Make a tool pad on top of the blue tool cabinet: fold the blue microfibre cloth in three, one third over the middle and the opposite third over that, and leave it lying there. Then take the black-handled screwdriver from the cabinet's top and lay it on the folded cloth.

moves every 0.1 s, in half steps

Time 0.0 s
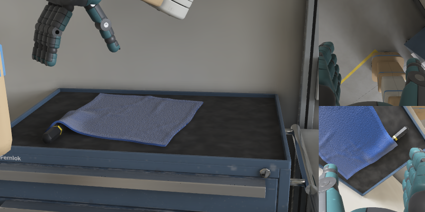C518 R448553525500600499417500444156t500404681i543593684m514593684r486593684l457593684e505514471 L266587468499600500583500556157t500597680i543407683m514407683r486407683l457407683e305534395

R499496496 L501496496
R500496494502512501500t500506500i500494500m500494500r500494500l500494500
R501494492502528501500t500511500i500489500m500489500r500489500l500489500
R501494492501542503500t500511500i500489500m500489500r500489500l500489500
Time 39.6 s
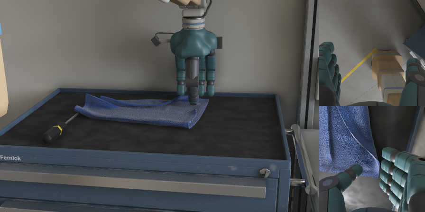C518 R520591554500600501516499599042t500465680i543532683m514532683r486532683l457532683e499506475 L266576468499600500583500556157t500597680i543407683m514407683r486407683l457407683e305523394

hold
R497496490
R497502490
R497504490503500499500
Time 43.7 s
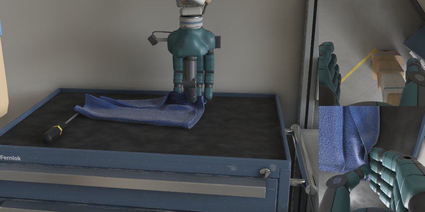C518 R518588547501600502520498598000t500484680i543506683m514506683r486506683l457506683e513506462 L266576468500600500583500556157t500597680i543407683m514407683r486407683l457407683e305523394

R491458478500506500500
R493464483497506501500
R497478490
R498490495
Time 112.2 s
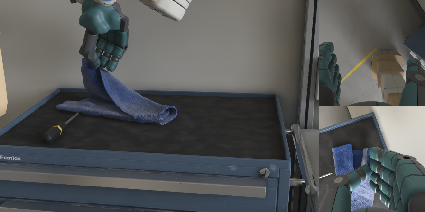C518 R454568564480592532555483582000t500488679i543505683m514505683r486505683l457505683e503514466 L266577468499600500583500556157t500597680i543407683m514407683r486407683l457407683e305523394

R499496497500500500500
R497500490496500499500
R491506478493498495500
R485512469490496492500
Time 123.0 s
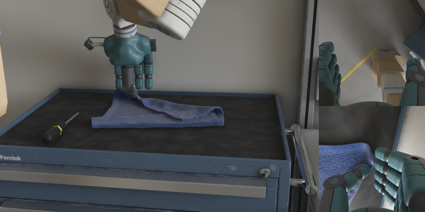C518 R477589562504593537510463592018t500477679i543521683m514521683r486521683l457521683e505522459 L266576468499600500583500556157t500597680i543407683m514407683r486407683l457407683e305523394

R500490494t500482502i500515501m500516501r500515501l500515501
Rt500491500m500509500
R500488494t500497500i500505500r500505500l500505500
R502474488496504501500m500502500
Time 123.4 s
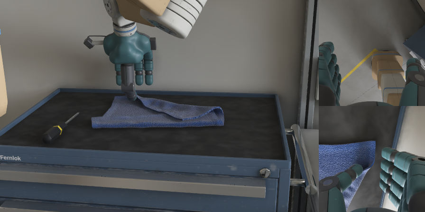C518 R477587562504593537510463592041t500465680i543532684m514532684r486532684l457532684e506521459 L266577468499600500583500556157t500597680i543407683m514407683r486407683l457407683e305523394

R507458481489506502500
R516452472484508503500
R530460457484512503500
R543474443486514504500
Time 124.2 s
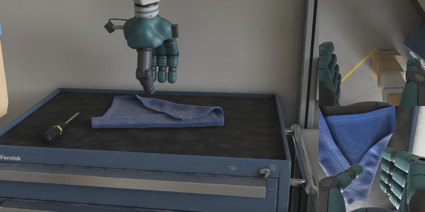C518 R494579540505599516531483594042t500465680i543532683m514532683r486532683l457532683e523502453 L266576468500600500583500556157t500597680i543407683m514407683r486407683l457407683e305523394

R556496429488518504500
R556496429488518504500
R556494429488518504500
R555492432490516505500
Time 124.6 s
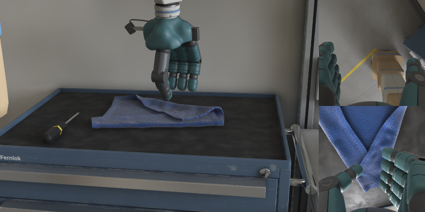C518 R505579525503600507544492590042t500465680i543532683m514532683r486532683l457532683e531485447 L266576468500600500583500556157t500597680i543407683m514407683r486407683l457407683e305523395

R553492434490516505500
R543494443490512505500
R531494458492508504500
R517492476497506501500
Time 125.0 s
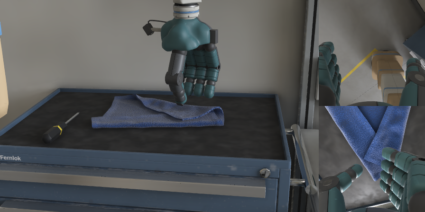C518 R514579515500600501551499586042t500465680i543532683m514532683r486532683l457532683e533468446 L266576468500600500583500556157t500597680i543407683m514407683r486407683l457407683e305523395

R506492487
hold
R500492494
R500494494500498500500
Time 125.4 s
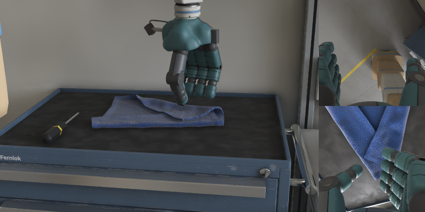C518 R514579514500600501552499585042t500465680i543532683m514532683r486532683l457532683e532466446 L266576468499600500583500556157t500597680i543407683m514407683r486407683l457407683e305523395

R496500492503492499500
R493506491508484496500
R487512489513478494500
R485516488515474493500
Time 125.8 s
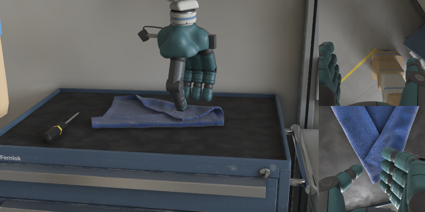C518 R512583514503600508540492591042t500465680i543532683m514532683r486532683l457532683e533466445 L266576468499600500583500556157t500597680i543407683m514407683r486407683l457407683e305523395

R485518488515472493500
R487516489515474494500
R491516490511482498500
R496516494506490500500
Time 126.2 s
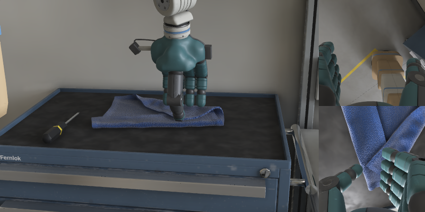C518 R509588513504598517524482595042t500465680i543532683m514532683r486532683l457532683e535470442 L266576468499600500583500556157t500597680i543407683m514407683r486407683l457407683e305523395

R500514500
R501512503
R502506507
R505500510
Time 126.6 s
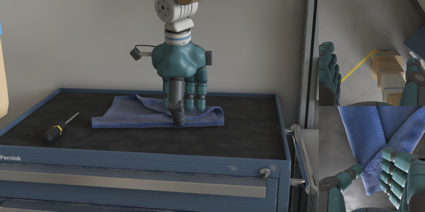C518 R510591515504598518523482596042t500465680i543532683m514532683r486532683l457532683e536479439 L266576468499600500583500556157t500597680i543407683m514407683r486407683l457407683e305523395

R504496512
R504494512
R504492512
R504490512
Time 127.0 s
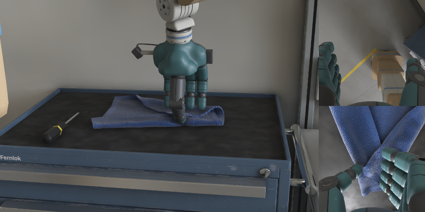C518 R510590519504598518523482596042t500465680i543532683m514532683r486532683l457532683e536483439 L266576468499600500583500556157t500597680i543407683m514407683r486407683l457407683e305523395

R505488510501500498500
R503486510
R502486511
R505488510
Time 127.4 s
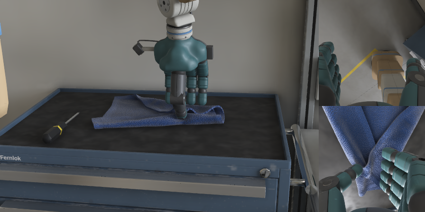C518 R511589522504598518523482596042t500465680i543532683m514532683r486532683l457532683e535484441 L266576468499600500583500556157t500597680i543407683m514407683r486407683l457407683e305523395

R503490503
hold
hold
hold
hold
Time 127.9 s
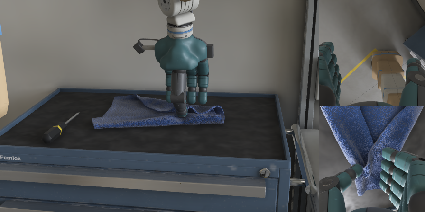C518 R511588522504598518523482596042t500465680i543532683m514532683r486532683l457532683e535483441 L266576468499600500583500556157t500597680i543407683m514407683r486407683l457407683e305523395

R502492501497500501500
R502488505493502502500
R502486505489502502500
R501486504489500502500
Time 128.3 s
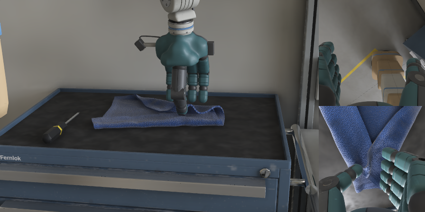C518 R512587524503599513524487596042t500465680i543532683m514532683r486532683l457532683e534486443 L266576468499600500583500556157t500597680i543407683m514407683r486407683l457407683e305523395

R501488503489500502500
R502488501490502503500
hold
hold
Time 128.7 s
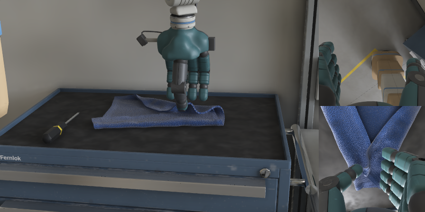C518 R512586525501600506525494597042t500465680i543532683m514532683r486532683l457532683e532489445 L266576468499600500583500556157t500597680i543407683m514407683r486407683l457407683e305523395

hold
hold
hold
R499496496t500503500i500497500m500497500r500497500l500497500
R498498493t500505500i500495500m500495500r500495500l500495500
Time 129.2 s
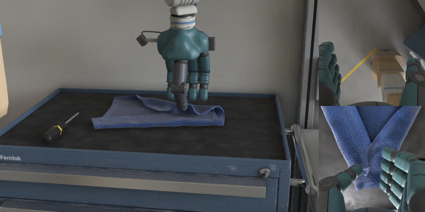C518 R512586525501600506525494597041t500465680i543532683m514532683r486532683l457532683e532489445 L266576468499600500583500556157t500597680i543407683m514407683r486407683l457407683e305523395

R499498491
R499496489t500505500i500495500m500495500r500495500l500495500
R499496489t500505500i500495500m500495500r500495500l500495500
R499498489t500505500i500495500m500495500r500495500l500495500
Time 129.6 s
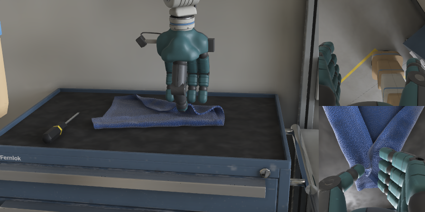C518 R511586523501600506525494597030t500470680i543526683m514526683r486526683l457526683e532488444 L266576468499600500583500556157t500597680i543407683m514407683r486407683l457407683e305523395

R499498491t500505500i500495500m500495500r500495500l500495500
R499496491t500504500i500495500m500495500r500495500l500495500
R499496491t500504500i500495500m500495500r500495500l500495500
R499498491t500504500i500495500m500495500r500495500l500495500
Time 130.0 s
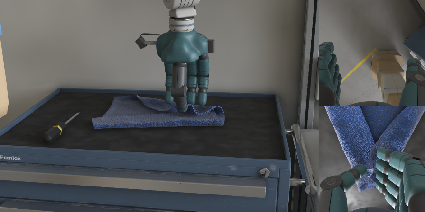C518 R511587522501600506525494597020t500474680i543520683m514520683r486520683l457520683e533488444 L266576468499600500583500556157t500597680i543407683m514407683r486407683l457407683e305523395

R499498491t500504500i500495500m500495500r500495500l500495500
R499498489t500504500i500495500m500495500r500495500l500495500
R499496489t500504500i500495500m500495500r500495500l500495500
R499496491t500504500i500495500m500495500r500495500l500495500
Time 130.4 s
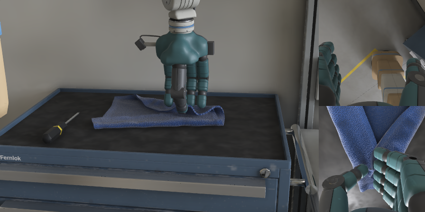C518 R511588521501600506525494597011t500478680i543515683m514515683r486515683l457515683e533488443 L266576468499600500583500556157t500597680i543407683m514407683r486407683l457407683e305523395

R500496494500498500500t500504500i500495500m500495500r500495500l500495500
R499496496t500504500i500495500m500495500r500495500l500495500
R499494497500500500500t500504500i500495500m500495500r500495500l500495500
Rt500504500i500495500m500495500r500495500l500495500
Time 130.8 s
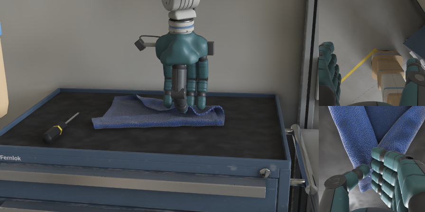C518 R511588521501600506524494597001t500482680i543509683m514509683r486509683l457509683e533488443 L266576468499600500583500556157t500597680i543407683m514407683r486407683l457407683e305523395

Rt500505500i500495500m500495500r500495500l500495500
hold
Rt500506498i500497499m500497499r500497499l500497499
Rt500518492i500492496m500492496r500492496l500492496
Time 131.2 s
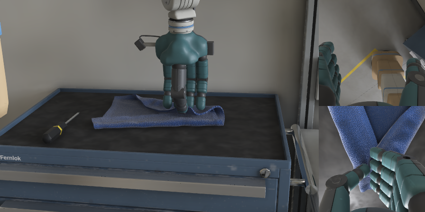C518 R511588521501600506524494597000t500482681i543506684m514506684r486506684l457506684e533488443 L266576468499600500583500556157t500597680i543407683m514407683r486407683l457407683e305523395

Rt500528486i500487494m500487494r500487494l500487494
Rt500531483i500486493m500486493r500486493l500486493
Rt500530484i500487494m500487494r500487494l500487494
hold
R501492496
R508482501500502500500
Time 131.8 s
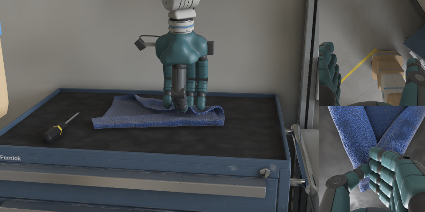C518 R511587521501600506524494597000t500484680i543505683m514505683r486505683l457505683e533488443 L266576468499600500583500556157t500597680i543407683m514407683r486407683l457407683e305523395

R515472505
R518466508500504500500
R520466509
R518468508500502500500
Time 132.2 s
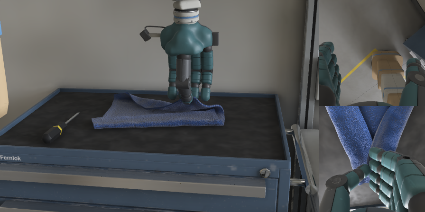C518 R514582524501600505526495596000t500484680i543505683m514505683r486505683l457505683e533482445 L266576468499600500583500556157t500597680i543407683m514407683r486407683l457407683e305523395

R515472505500502500500
R508480501
hold
hold
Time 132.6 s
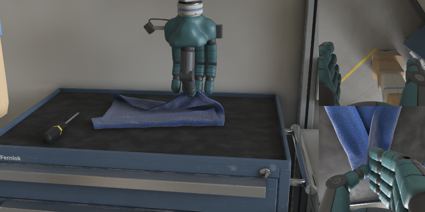C518 R516579525501600505527495596000t500484680i543505683m514505683r486505683l457505683e532479446 L266576468499600500583500556157t500597680i543407683m514407683r486407683l457407683e305523395

hold
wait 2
R501494492
hold
hold
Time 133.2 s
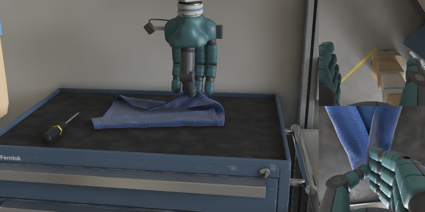C518 R516579525501600505527495596000t500484680i543505683m514505683r486505683l457505683e533478446 L266576468499600500583500556157t500597680i543407683m514407683r486407683l457407683e305523395

hold
R503492499
R514486513503502499500
R526480530505502498500
R532482541508500496500
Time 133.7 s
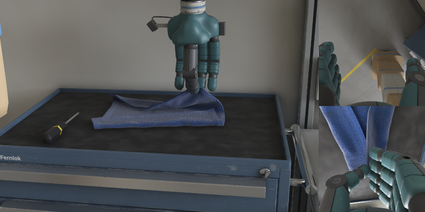C518 R519577528502600506528494596000t500484680i543505683m514505683r486505683l457505683e532480447 L266576468499600500583500556157t500597680i543407683m514407683r486407683l457407683e305523395

R536488544510500495500
R536496544514500496500
R534506541516500495500
R531512538517500493500
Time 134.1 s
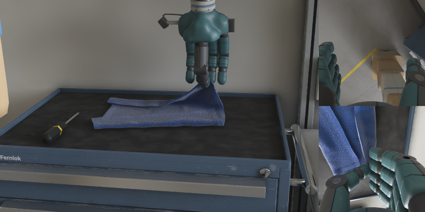C518 R527577540505599515528484595000t500484680i543505683m514505683r486505683l457505683e530487449 L266576468499600500583500556157t500597680i543407683m514407683r486407683l457407683e305523395

R526516534517500493500
R524520529516498495500
R521522524516498495500
R517522519515498494500
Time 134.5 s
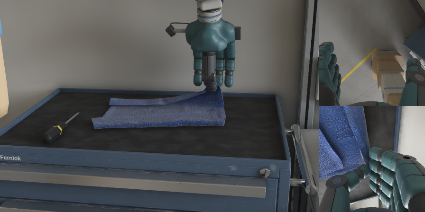C518 R533582548508596526526472593000t500484680i543505683m514505683r486505683l457505683e528494450 L266576468499600500583500556157t500597680i543407683m514407683r486407683l457407683e305523394

R516524516514496496500
R514524515514496496500
R511520510512498496500
R507510505
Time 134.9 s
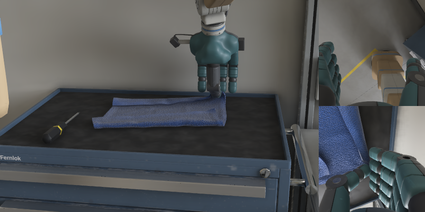C518 R536589553509593535523464590000t500484680i543505683m514505683r486505683l457505683e526500449 L266576468499600500583500556157t500597680i543407683m514407683r486407683l457407683e304523394

hold
hold
hold
hold
R501498496504498499500
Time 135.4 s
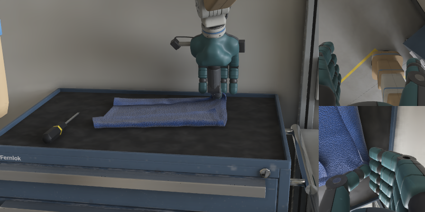C518 R536589553510593536523463590000t500484680i543505683m514505683r486505683l457505683e526501449 L266576468499600500583500556157t500597680i543407683m514407683r486407683l457407683e304523394

R503502499507498498500
R504506499509498499500
R504504501509498499500
hold
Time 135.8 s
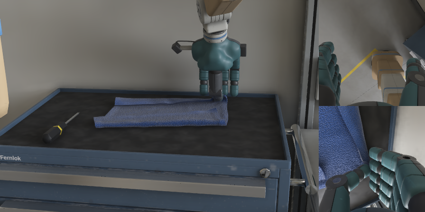C518 R537591554510591541521458588000t500484680i543505683m514505683r486505683l457505683e526502448 L266576468499600500583500556157t500597680i543407683m514407683r486407683l457407683e305523394

hold
R499494496
hold
Rt500528485i500488494m500488494r500488494l500488494
R500492494t500518491i500497497m500497497r500497497l500497497
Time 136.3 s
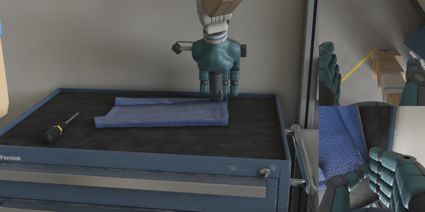C518 R537591554510590541521457588000t500484680i543505683m514505683r486505683l457505683e526502447 L266576468499600500583500556157t500597680i543407683m514407683r486407683l457407683e305523394

Rt500497498i500514500m500514500r500514500l500514500
R498490493t500482500i500517499m500517499r500517499l500517499
R498490493t500478501i500524500m500525500r500525500l500524500
R500490494r500520500
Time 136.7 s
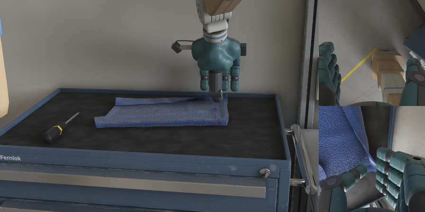C518 R537590554510590542521457588020t500475680i543521683m514521683r486521683l457521683e527501447 L266576468499600500583500556157t500597680i543407683m514407683r486407683l457407683e305523394

R498490493t500489501i500511501m500512501r500512501l500511501
R499490491t500495500
R499488491m500501500r500501500
R495472490493500502500t500499500
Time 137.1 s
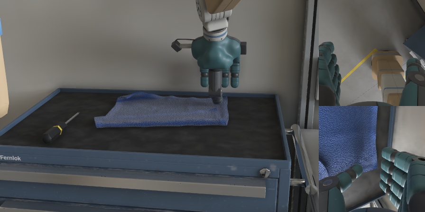C518 R537589553510590542521457588041t500465680i543532684m514532684r486532684l457532684e528500446 L266576468499600500583500556157t500597680i543407683m514407683r486407683l457407683e305523394

R487456487486498504500
R474448483482494504500
R460452476480492504500
R439468468479492505500
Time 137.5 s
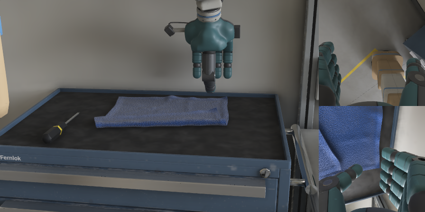C518 R530580549506596528518471594042t500465680i543532684m514532684r486532684l457532684e529492449 L266576468499600500583500556157t500597680i543407683m514407683r486407683l457407683e304523395

R423484461477490505500
R415494458478488503500
R413496457480486504500
R411498457480488504500
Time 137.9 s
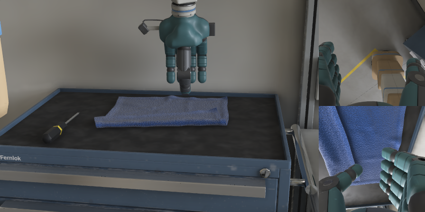C518 R511579540502599513510487599042t500465680i543532684m514532684r486532684l457532684e528493451 L266576468499600500583500556157t500597680i543407683m514407683r486407683l457407683e305523394

R411498459478488503500
R411498459478488503500
R411498459478488501500
R413498457478488501500
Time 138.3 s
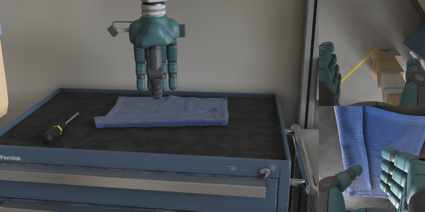C518 R492580531501600497500503600042t500465680i543532684m514532684r486532684l457532684e522501454 L266576468499600500583500556157t500597680i543407683m514407683r486407683l457407683e305523394

R420498462480488502500
R436498470485490501500
R453498475489494501500
R475498485494496500500
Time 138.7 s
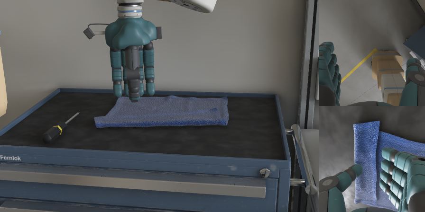C518 R479580525501599487494513599042t500465680i543532684m514532684r486532684l457532684e515510457 L266576468499600500583500556157t500597680i543407683m514407683r486407683l457407683e305523394

R494496494
R499496496
hold
hold
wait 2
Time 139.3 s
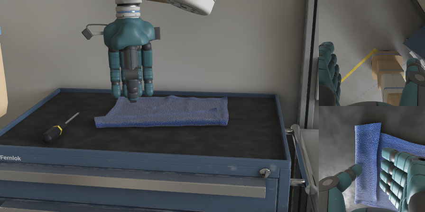C518 R479580525501599486493514599042t500465680i543532684m514532684r486532684l457532684e514511458 L266576468499600500583500556157t500597680i543407683m514407683r486407683l457407683e305523394

R501496498
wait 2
R499496496
hold
R498502495498500499500
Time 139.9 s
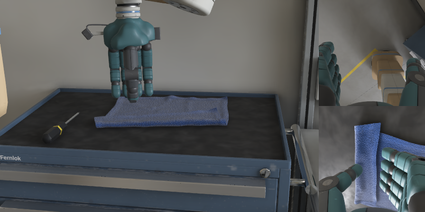C518 R479580525501599486493514599042t500465680i543532684m514532684r486532684l457532684e514511458 L266576468499600500583500556157t500597680i543407683m514407683r486407683l457407683e305523394

R494514494496500501500
R489522494496500501500
R489526494494500500500
R489524494494500498500
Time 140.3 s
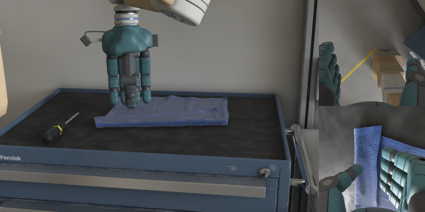C518 R477585525501598482493518598042t500465680i543532684m514532684r486532684l457532684e509517459 L266576468499600500583500556157t500597680i543407683m514407683r486407683l457407683e305523394

R490522492496498499500
R492514493498498499500
R498504495498500499500
hold
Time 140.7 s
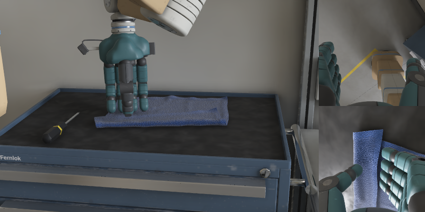C518 R476589524502598479492521598042t500465680i543532684m514532684r486532684l457532684e506520460 L266576468499600500583500556157t500597680i543407683m514407683r486407683l457407683e305523394

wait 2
R501496496
R501500496
R501504496
R499504496
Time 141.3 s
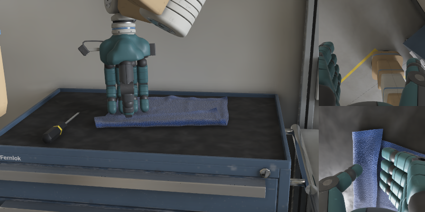C518 R476590524502598479493521597042t500465680i543532684m514532684r486532684l457532684e505521460 L266576468499600500583500556157t500597680i543407683m514407683r486407683l457407683e305523394

R499504496
R499504496
R499504496
R501504496
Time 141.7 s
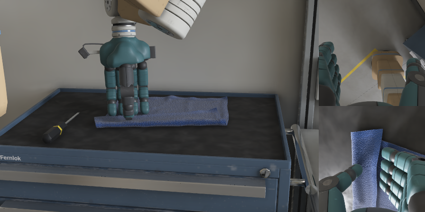C518 R476592524502598479493521598041t500465680i543532683m514532683r486532683l457532683e505522459 L266576468499600500583500556157t500597680i543407683m514407683r486407683l457407683e305523394

R499494496i500501500
Rm500501500r500501500l500501500
hold
hold
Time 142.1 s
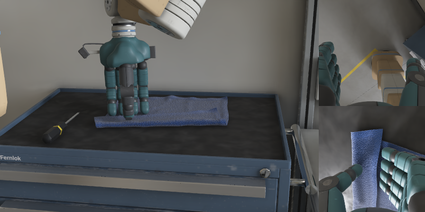C518 R476592524502598479493521598042t500465680i543532683m514532683r486532683l457532683e505521459 L266576468499600500583500556157t500597680i543407683m514407683r486407683l457407683e305523395

hold
hold
R501494492
R501492485502500501500
R502494482
